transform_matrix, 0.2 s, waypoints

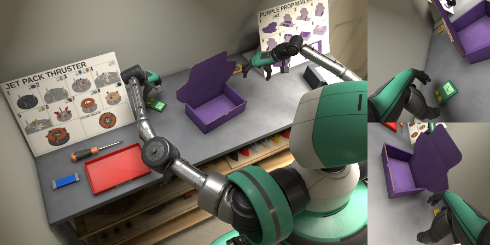R 580 -202 116, 11 -10 -99, 66 75 0, 79, tips 14 0 124, 24 94 125, 6 93 125, -10 40 66, -21 39 59. L 703 232 92, 11 6 -99, -56 83 -1, 70, tips 15 -5 125, 23 -89 126, 6 -89 126, -10 -40 66, -22 -39 60. Base. Camera -149 503 1035, 55 -27 -79, -43 -90 1
right matrix: -0.745 0.658 0.107 0.580 0.651 0.753 -0.098 -0.202 -0.145 -0.004 -0.989 0.116; gripper: 0.079; thumb: 0.014 0.000 0.124; index: 0.024 0.094 0.125; middle: 0.006 0.093 0.125; ring: -0.010 0.040 0.066; little: -0.021 0.039 0.059
left matrix: -0.820 -0.561 0.112 0.703 -0.558 0.828 0.062 0.232 -0.127 -0.012 -0.992 0.092; gripper: 0.070; thumb: 0.015 -0.005 0.125; index: 0.023 -0.089 0.126; middle: 0.006 -0.089 0.126; ring: -0.010 -0.040 0.066; little: -0.022 -0.039 0.060
base: 0.000 0.000 0.000

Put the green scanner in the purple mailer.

right matrix: -0.618 0.781 0.087 0.596 0.773 0.624 -0.115 -0.219 -0.144 -0.004 -0.990 0.115; thumb: 0.015 0.000 0.124; index: 0.024 0.093 0.125
left matrix: -0.801 -0.588 0.114 0.727 -0.584 0.809 0.073 0.224 -0.136 -0.008 -0.991 0.086; gripper: 0.069; middle: 0.006 -0.090 0.126
